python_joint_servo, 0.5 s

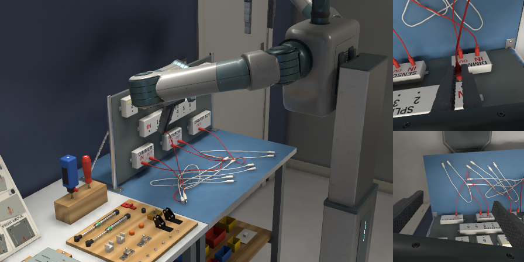R joints 118 29 -67 126 -48 102 -63, 343 -106 1466, 1 0 -100, 18 98 0, 128. L joints 81 49 -94 125 59 -82 81, 572 227 1106, 34 2 -94, -3 100 1, 11. Torso joints 924. Base. Camera -656 1761 1909, 53 -76 -38, -82 -57 -1
right.servo_j([2.066, 0.512, -1.162, 2.206, -0.836, 1.785, -1.096])
right.gripper.move(0.128)
left.servo_j([1.411, 0.854, -1.633, 2.183, 1.031, -1.426, 1.408])
left.gripper.move(0.011)
torso.move(0.924)
base.move(0.000, 0.000, 0.000)

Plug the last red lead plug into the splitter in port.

right.servo_j([2.066, 0.513, -1.162, 2.206, -0.835, 1.784, -1.095])
left.servo_j([1.389, 0.833, -1.633, 2.098, 1.010, -1.385, 1.357])
left.gripper.move(0.000)
